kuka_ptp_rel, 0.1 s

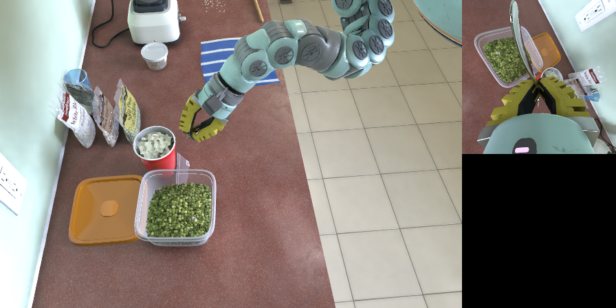R joints -77 5 -28 30 -55 -26 -67, 335 426 220, 30 62 -73, 80 25 54, 0. Torso joints 825. Camera -25 715 802, 37 -42 -83, -76 -65 -2

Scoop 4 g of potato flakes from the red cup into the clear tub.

PTP_REL {A1 2.25, A2 -0.71, A3 0.29, A4 0.04, A5 5.53, A6 0.98, A7 -4.84}
